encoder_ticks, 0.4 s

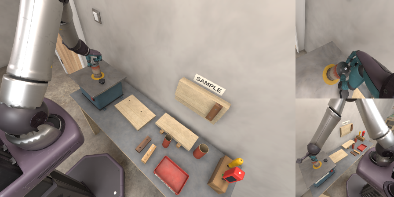R joints -19 44 28 102 87 -32 -76, 504 324 306, 0 0 -100, 98 20 0, 26, tips 16 19 106, 16 75 107, 6 43 74, -10 40 66, -22 39 60. Torso joints 834. Base. Camera 96 -393 876, 54 35 -76, 61 -79 7
1831,2554,2367,3211,3037,1681,1187,26,16,19,106,16,75,107,6,43,74,-10,40,66,-22,39,60,834,0,0,2048

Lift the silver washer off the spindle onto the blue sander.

1828,2559,2364,3212,3027,1681,1198,21,17,24,107,17,69,108,6,43,74,-10,40,66,-21,39,59,834,0,0,2048
